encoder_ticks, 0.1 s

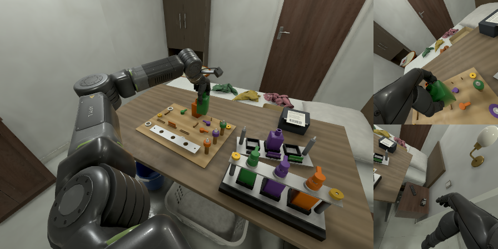R joints 14 119 16 121 107 -67 38, 364 -334 1191, 0 0 -100, 100 0 0, 96, tips 15 -12 123, 21 106 124, 4 106 125, -13 107 122, -28 104 102. L joints 116 81 -107 90 71 -66 40, 491 552 1035, 0 0 -100, -89 -46 0, 42, tips 15 -20 124, 23 -77 125, 6 -77 125, -10 -42 56, -22 -42 51. Torso joints 294. Base. Head 54 37. Camera 61 71 1397, 44 64 -62, 81 -59 -3
2211,3399,2227,3429,3270,1284,2481,96,15,-12,123,21,106,124,4,106,125,-13,107,122,-28,104,102,3364,2964,831,3069,2854,1294,2499,42,15,-20,124,23,-77,125,6,-77,125,-10,-42,56,-22,-42,51,294,0,0,2048,2662,2470

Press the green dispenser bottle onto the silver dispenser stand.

2211,3398,2226,3429,3270,1284,2481,96,15,-12,123,21,106,124,4,106,125,-13,107,122,-28,104,102,3355,2891,851,3081,2843,1250,2588,27,19,-58,111,22,-56,121,6,-58,119,-11,-43,56,-21,-41,51,294,0,0,2048,2662,2470
